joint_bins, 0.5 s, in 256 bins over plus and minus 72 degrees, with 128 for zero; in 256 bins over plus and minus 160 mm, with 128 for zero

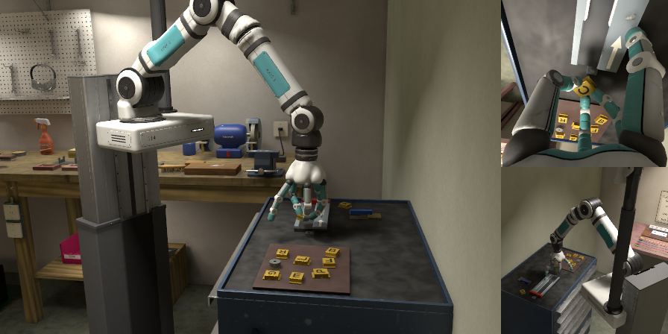R joints -11 47 96 -3 39 27, 610 98 61, -1 -4 -100, 97 -23 0, 22, tips 0 -19 145, 90 -30 145, 10 16 145, -10 17 145, -90 -29 145. Torso joints 888. Camera 1315 -916 475, -64 73 -22, 75 66 -3

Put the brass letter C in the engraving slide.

125 125 133 129 122 28 12 128 128 128 128 129 128 129 127 128 127 128 128 128 128 128 128
